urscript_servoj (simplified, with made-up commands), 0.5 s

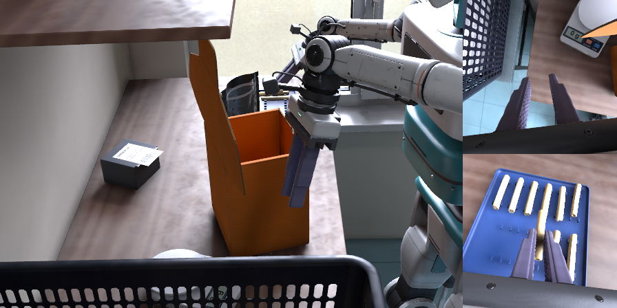R joints 131 132 -125 83 -87 51 -43, 300 -707 62, 67 -8 -74, -13 -99 -2, 13. L joints 135 41 -116 110 -74 83 65, 466 212 332, 27 11 -96, 8 -99 -9, 30. Torso joints 400. Base. Camera 693 1160 1045, -11 -84 -54, -98 17 -6
right: servoj([2.2804, 2.2979, -2.1847, 1.4433, -1.5230, 0.8880, -0.7466])
right: rq_move(229)
left: servoj([2.3626, 0.7218, -2.0329, 1.9161, -1.2943, 1.4492, 1.1302])
left: rq_move(195)
set_torso([0.400])
set_base([0.000, 0.000, 0.0000])

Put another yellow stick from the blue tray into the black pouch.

right: servoj([2.3950, 1.8151, -2.3297, 1.0973, -1.2945, 1.1992, -0.8647])
right: rq_move(231)
left: servoj([2.3635, 0.7231, -2.0326, 1.9167, -1.2938, 1.4500, 1.1295])
set_base([0.000, 0.000, -0.0001])
